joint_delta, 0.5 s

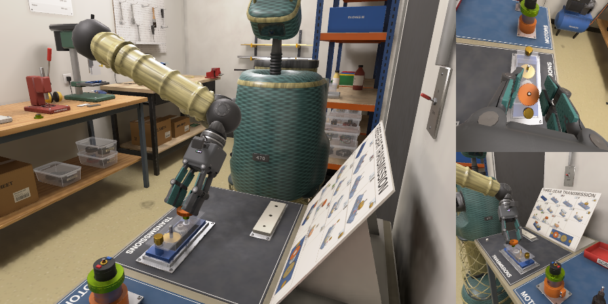R joints 128 31 63 130 72 80 114, 652 -57 89, 64 -17 -75, -26 -97 0, 43. Torso joints 484. Camera 1208 270 429, -88 -35 -32, -37 93 1

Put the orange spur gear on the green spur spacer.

R495499496502494498505494
